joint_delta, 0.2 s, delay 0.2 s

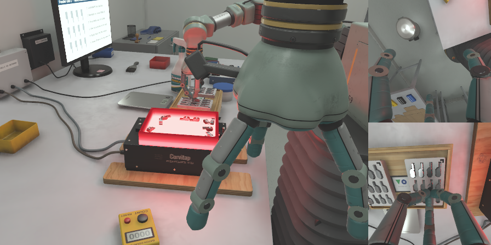R joints 114 58 -125 96 -107 92 137, 484 -399 124, -2 -3 -100, 66 75 -4, 0, tips 0 -7 146, 6 6 146, -7 3 145. L joints 136 65 -110 105 -117 135 -101, 399 389 327, 0 0 -100, 0 -100 0, 142, tips 0 82 147, 71 -41 147, -71 -41 147. Torso joints 310. Base. Camera 477 626 517, 4 -89 -45, -100 -5 2

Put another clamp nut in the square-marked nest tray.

R493516511496519480434500t500507497i493493495m507496496 B500500500
